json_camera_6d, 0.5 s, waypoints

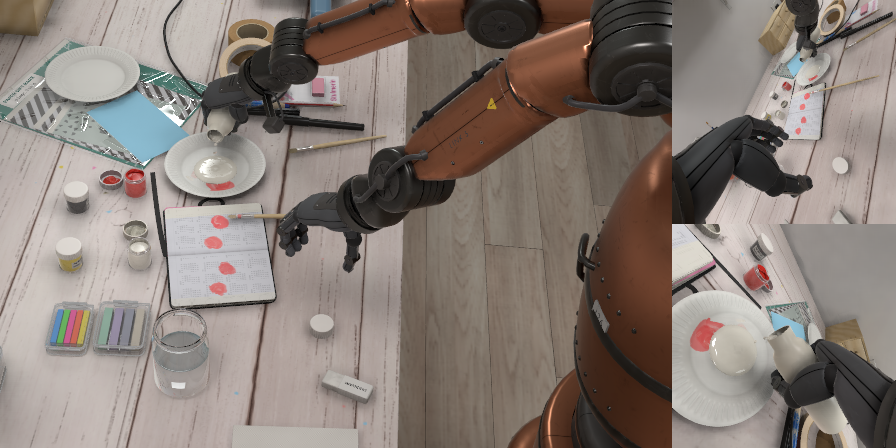R -167 -142 1691, -3 56 83, -98 -19 9, 0, tips 14 37 100, 18 43 103, 5 36 101, -10 40 100. L -14 33 1344, -6 71 70, 83 42 -36, 55, tips 13 -6 104, 18 -73 105, 4 -73 105, -11 -73 102. Camera 1111, 6 -72 -69
{"right": {"position": [-0.167, -0.142, 1.691], "rotation": [-0.209, 0.807, -0.552, -0.977, -0.192, 0.090], "gripper": 0.000, "thumb": [0.014, 0.037, 0.100], "index": [0.018, 0.043, 0.103], "middle": [0.005, 0.036, 0.101], "ring": [-0.010, 0.040, 0.100]}, "left": {"position": [-0.014, 0.033, 1.344], "rotation": [0.548, -0.560, 0.621, 0.834, 0.421, -0.356], "gripper": 0.055, "thumb": [0.013, -0.006, 0.104], "index": [0.018, -0.073, 0.105], "middle": [0.004, -0.073, 0.105], "ring": [-0.011, -0.073, 0.102]}}

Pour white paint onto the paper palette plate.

{"right": {"position": [-0.168, -0.141, 1.691], "rotation": [-0.210, 0.807, -0.552, -0.977, -0.192, 0.091], "gripper": 0.000, "thumb": [0.017, 0.063, 0.085], "index": [0.016, 0.024, 0.094], "middle": [0.004, 0.035, 0.099], "ring": [-0.010, 0.039, 0.100]}, "left": {"position": [-0.014, 0.033, 1.344], "rotation": [0.547, -0.558, 0.624, 0.835, 0.416, -0.359], "gripper": 0.055, "thumb": [0.013, -0.006, 0.104], "index": [0.018, -0.074, 0.105], "middle": [0.004, -0.073, 0.105], "ring": [-0.011, -0.072, 0.102]}}
